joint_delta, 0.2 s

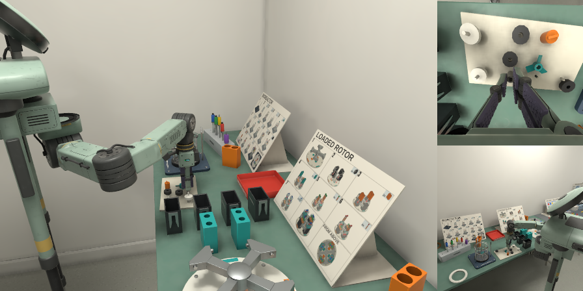R joints 82 96 -84 123 -82 92 -120, 605 -135 47, 0 0 -100, 31 95 0, 11. Torso joints 618. Base. Camera 168 -1134 624, 47 81 -36, 86 -51 -3

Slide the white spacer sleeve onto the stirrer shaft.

R500500500500500500500496 B500500500
